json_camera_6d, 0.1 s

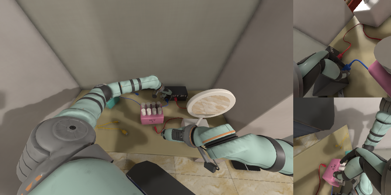R 99 151 414, 12 22 97, -99 -5 14, 18, tips 12 18 105, 13 60 105, 5 37 63. L 147 15 711, 8 64 76, -99 11 1, 5, tips 15 -28 104, 14 -52 106, 6 -38 53. Base. Head 35 42. Camera 1385, -6 -68 -73
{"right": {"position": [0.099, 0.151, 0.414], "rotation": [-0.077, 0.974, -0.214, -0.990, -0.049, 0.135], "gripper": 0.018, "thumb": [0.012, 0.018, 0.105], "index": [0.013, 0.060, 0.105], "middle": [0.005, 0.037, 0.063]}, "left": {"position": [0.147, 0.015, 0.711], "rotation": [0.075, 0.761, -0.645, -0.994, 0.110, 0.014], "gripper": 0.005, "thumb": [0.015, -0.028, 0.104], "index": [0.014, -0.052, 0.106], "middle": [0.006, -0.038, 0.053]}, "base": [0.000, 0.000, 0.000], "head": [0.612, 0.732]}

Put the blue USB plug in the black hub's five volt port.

{"right": {"position": [0.100, 0.151, 0.414], "rotation": [-0.077, 0.974, -0.214, -0.990, -0.049, 0.135], "gripper": 0.018, "thumb": [0.012, 0.018, 0.105], "index": [0.013, 0.061, 0.105], "middle": [0.005, 0.037, 0.063]}, "left": {"position": [0.147, 0.014, 0.711], "rotation": [0.075, 0.761, -0.644, -0.994, 0.109, 0.013], "gripper": 0.000, "thumb": [0.016, -0.045, 0.098], "index": [0.016, -0.034, 0.099], "middle": [0.006, -0.038, 0.053]}, "base": [0.000, 0.000, 0.000], "head": [0.611, 0.733]}
